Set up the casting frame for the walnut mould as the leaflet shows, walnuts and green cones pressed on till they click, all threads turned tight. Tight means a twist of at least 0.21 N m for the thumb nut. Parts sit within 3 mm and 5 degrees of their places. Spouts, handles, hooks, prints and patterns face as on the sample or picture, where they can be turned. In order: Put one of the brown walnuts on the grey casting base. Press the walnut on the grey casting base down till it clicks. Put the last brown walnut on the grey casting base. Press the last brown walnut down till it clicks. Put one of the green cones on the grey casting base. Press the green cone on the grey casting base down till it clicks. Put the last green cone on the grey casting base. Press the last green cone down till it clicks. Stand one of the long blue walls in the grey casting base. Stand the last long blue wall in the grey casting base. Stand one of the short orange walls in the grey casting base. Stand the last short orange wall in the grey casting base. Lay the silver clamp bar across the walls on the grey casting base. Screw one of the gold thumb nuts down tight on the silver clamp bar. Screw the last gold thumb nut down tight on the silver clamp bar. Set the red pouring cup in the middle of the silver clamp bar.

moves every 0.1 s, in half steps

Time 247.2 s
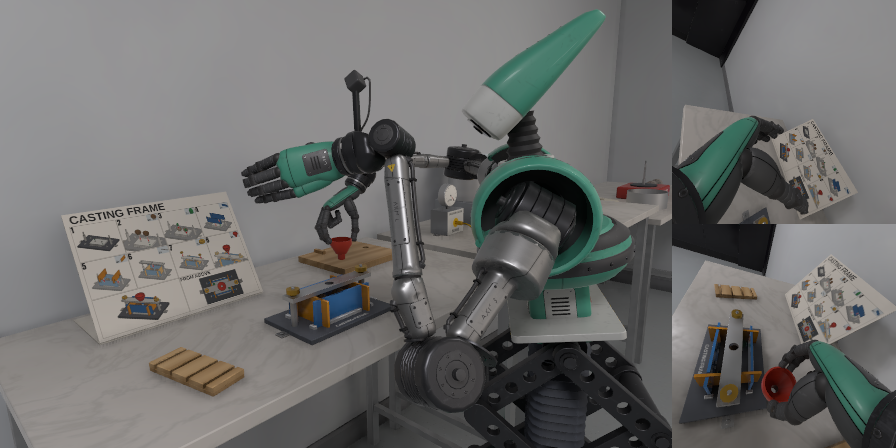C512 R499574550506597475403500477050t515514624i524579625m506580625r490543556l478542551e590536614 L474521461456523587586486548096t515512623i521394624m504394625r487393622l472396602e530585400

R475502385e418484472
R476504390499502501500e415482463
R477502394e421484461
R482508414e434492463
R487514444e459498475
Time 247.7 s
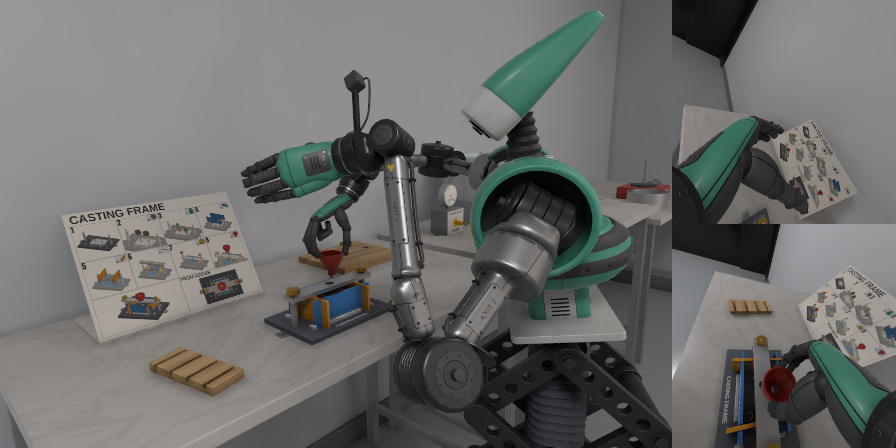C512 R493575523505596474403500478050t515514624i524579625m506580625r490543556l478542551e570532606 L473521460455523587586486548096t515512623i521394624m504394625r487393622l472396602e529585400

R494520473e479500486
Re493500495
R501502499
hold
hold
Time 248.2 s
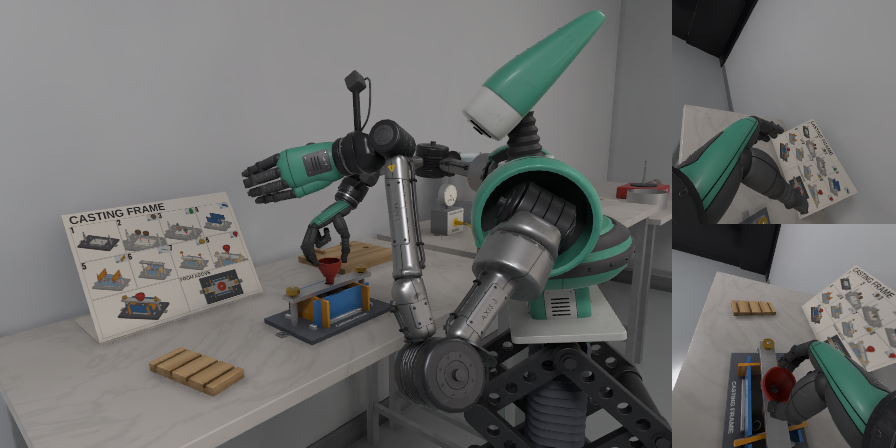C512 R492578519505596474402499478050t515514624i524579625m506580625r490543556l478542551e567532604 L474521461456523587587486548096t515512623i521394624m504394625r487393622l472396602e530585400

hold
hold
hold
R497500500503500497500t500515498i500493500
R494498497507500493500
R493500495509500495500
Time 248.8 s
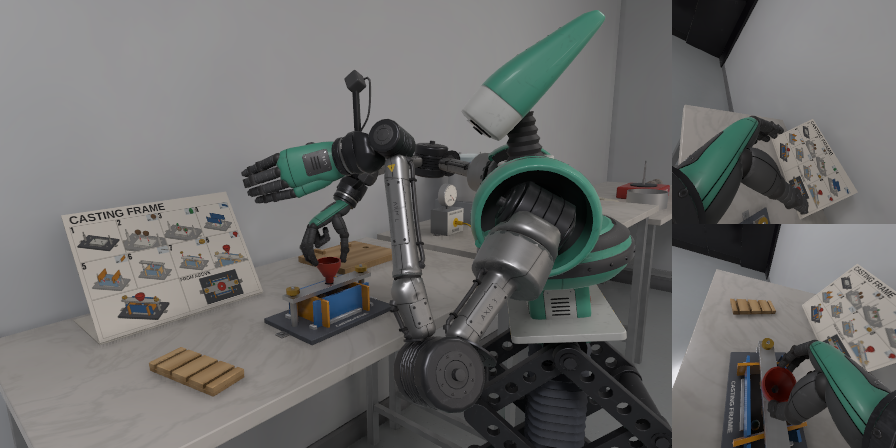C512 R491578519507597476402502478050t515514624i524579625m506580625r490543556l478542551e566532603 L474521461456523587586486548096t515512623i521394624m504394625r487393622l472396602e530585400

hold
R499504501501500499500
R500504503
R500504500
R500504500
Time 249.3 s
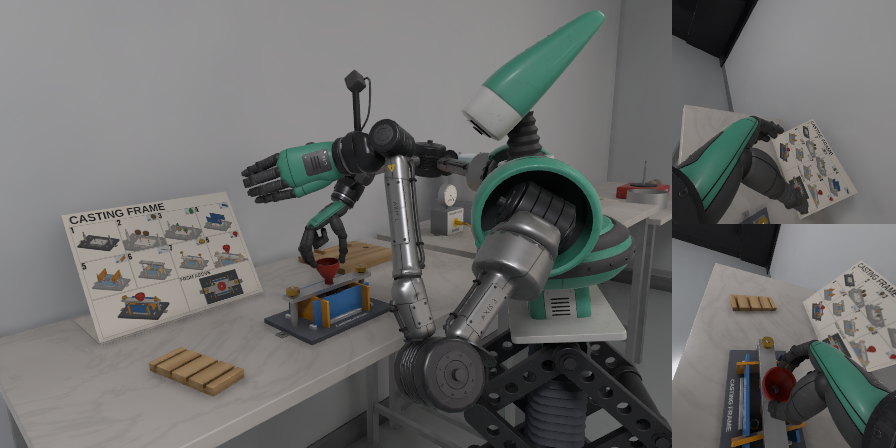C512 R491579519509597478403504478050t515514624i524579626m506580625r490543556l478542551e565531602 L474521461456523587587486548096t515512623i521394624m504394625r487393622l472396602e530585400

R500508500
R500500500
hold
hold
hold
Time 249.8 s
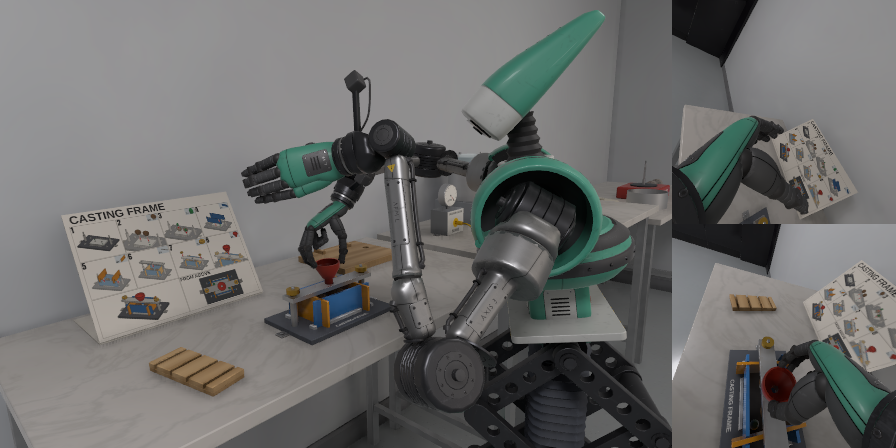C512 R491579519509597478403504478050t515514624i524579626m506580625r490543556l478542551e565532602 L473521461456523587587486548096t515512623i521394624m504394625r487393622l472396602e530585400

hold
hold
hold
R503496500
R504490499499500501500
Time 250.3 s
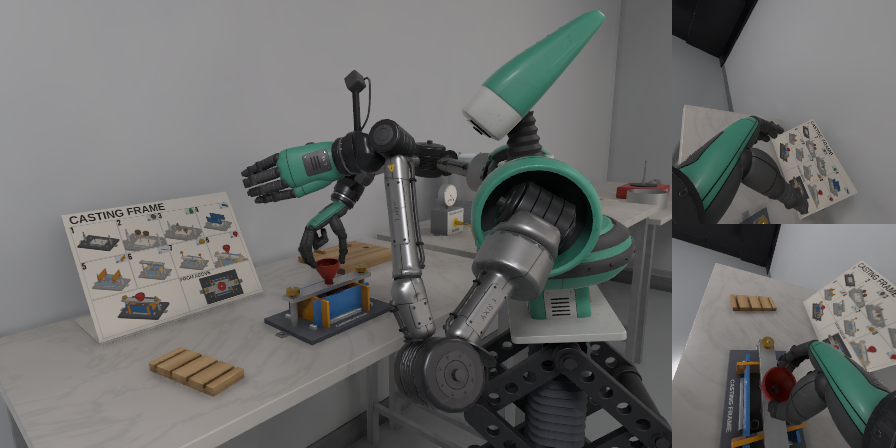C512 R491579519509597478403504478050t515514624i524579626m506580625r490543556l478542551e565532602 L474521461456523587587486548096t515512623i521394624m504394625r487393622l472396602e530585400

Rt502515498
R504496499
R501502499
R501504499
R500506500
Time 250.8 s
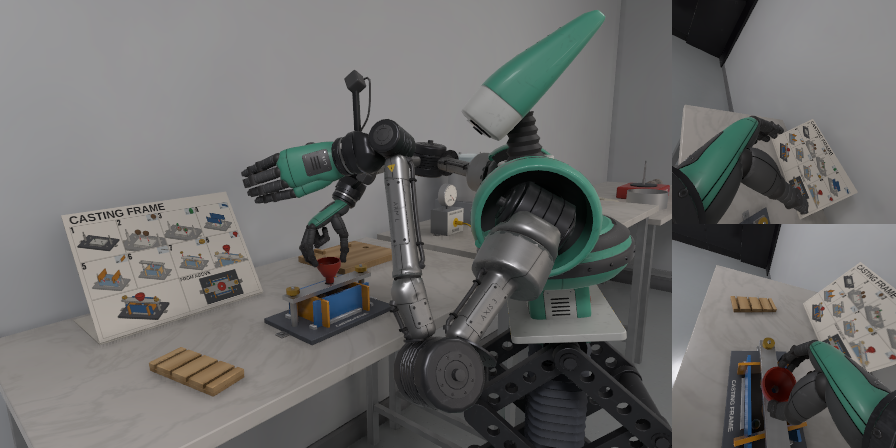C512 R492578518508597477403503478050t515514624i524580626m506580625r490543556l478542551e565532602 L474521461456523587587486548096t515512623i521394624m504394625r487393622l472396602e530585400

R500506500
R500506500
R501510499
R500500500
R500498500
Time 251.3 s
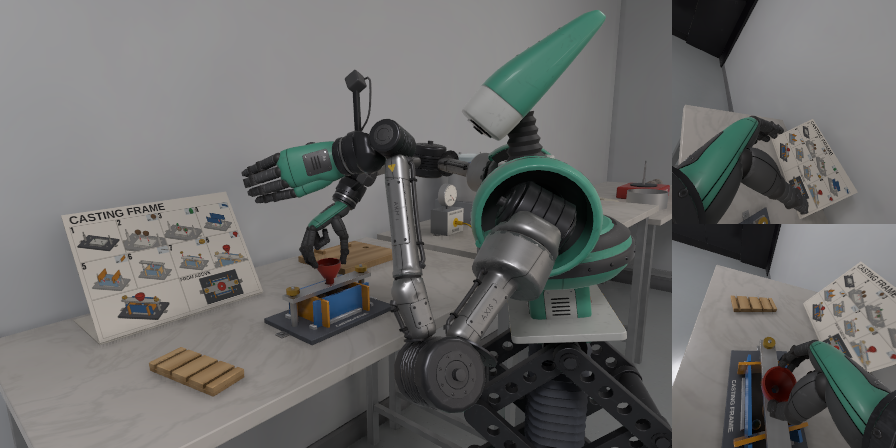C512 R492579518508597477403503478050t516515624i524580626m506580625r490543556l478542551e565532602 L474521461456523587587486548096t515512623i521394624m504394625r487393622l472396602e530585400

hold
hold
hold
hold
R501498501
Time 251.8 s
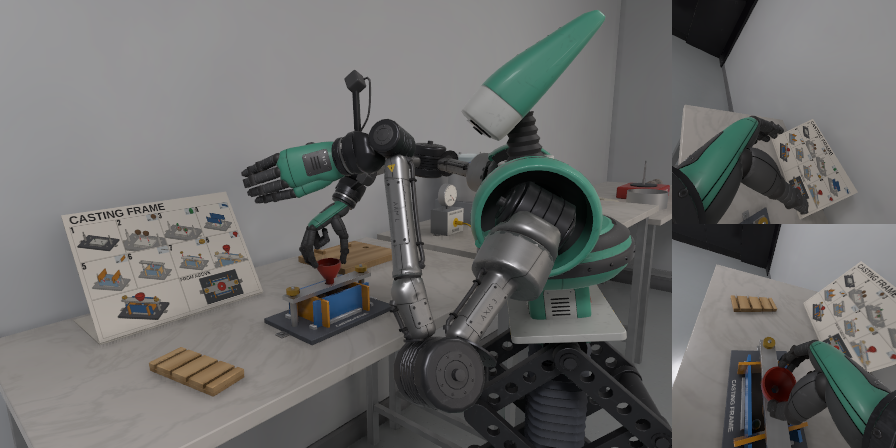C512 R492579518508597477403503478050t516515624i524580626m506580625r490543556l478542551e565532602 L474521461456523587587486548096t515512623i521394624m504394625r487393622l472396602e530585400

R501496501497500500500
R503492503494500500500
R503494503494500500500
R501500501
R501504499497500500500
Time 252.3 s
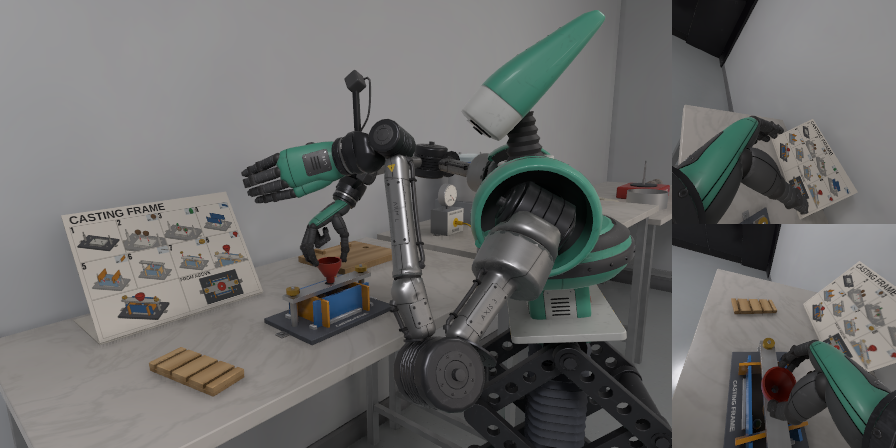C512 R492578519508596474403503478050t516515624i524580626m506580625r490543556l478542551e566533603 L474521461456523587587486548096t515512623i521394624m504394625r487393622l472396602e530585400

R500504500
R500504500
R500504500
R500508500
R500512500
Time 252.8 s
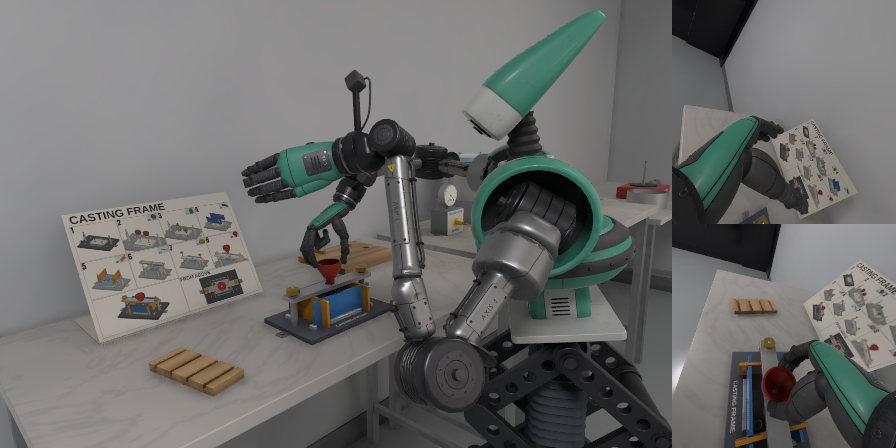C512 R492579519508596474402502478050t516515624i524580626m506580625r490543556l478542551e566533603 L474521461456523587587486548096t515512623i521394624m504394625r487393622l472396602e530585400

R500498500
hold
hold
hold
hold
hold
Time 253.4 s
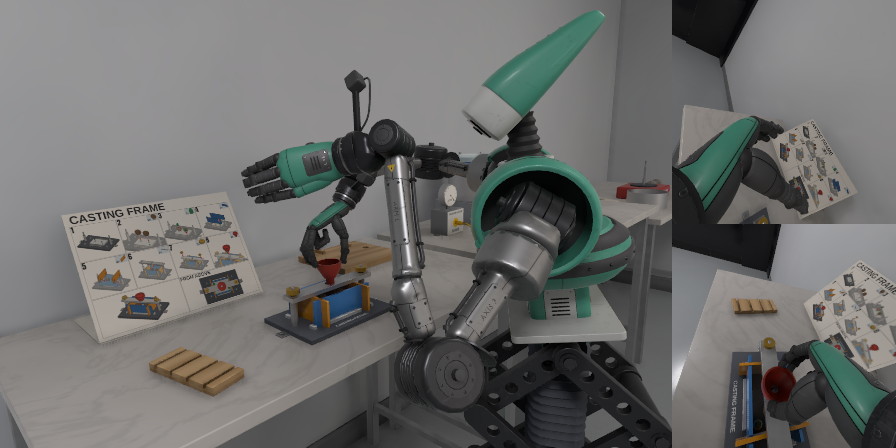C512 R492579519508596474403502478050t516515624i524580626m506580625r490543556l478542551e566533603 L474521461456523587587486548096t515512623i521394624m504394625r487393622l472396602e530585400

R501498501
R500494503501500499500
R497492503503500497500
R497494503
R499500501501500499500
R499504501
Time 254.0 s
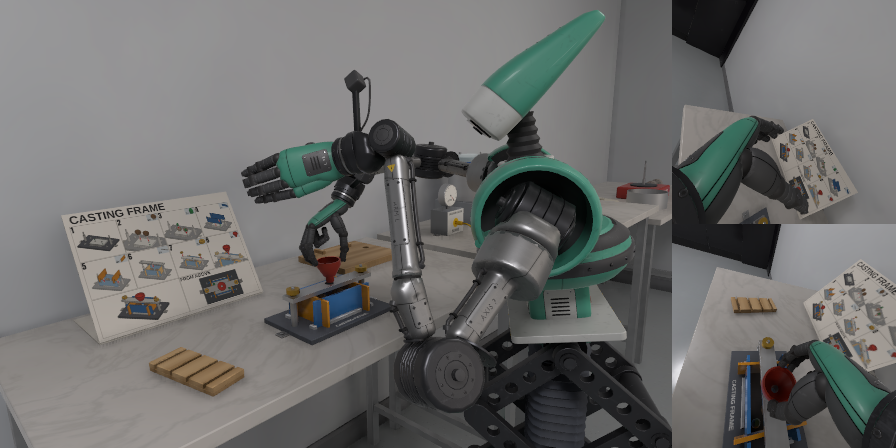C512 R491578519510596475403504478050t516515624i524580626m506580625r490543556l478542551e566533603 L474521461456523587587486548096t515512623i521394624m504394625r487393622l472396602e530585400

R500506500
R500506500t500514498i499492499
R500506500
R500508500
R500500500
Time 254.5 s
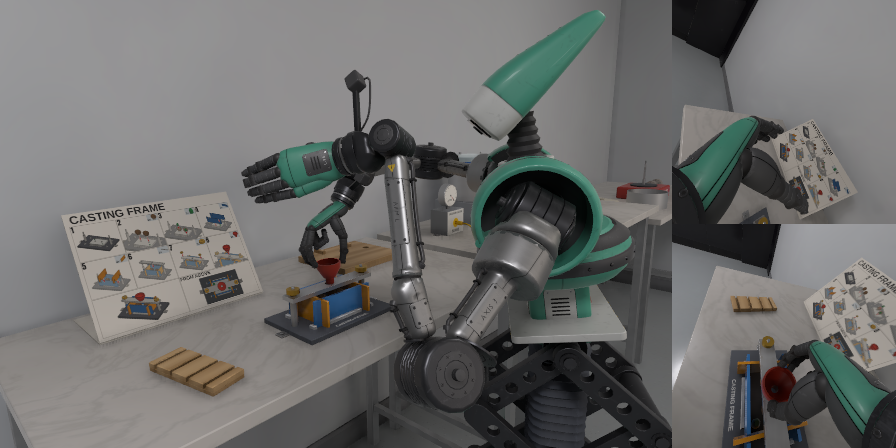C512 R491579519510596475403504478050t516514624i524579626m506579625r490543556l478542551e566533603 L474521461456523587587486548096t515512623i521394624m504394625r487393622l472396602e530585400

hold
hold
hold
hold
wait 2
R501496499500500503500
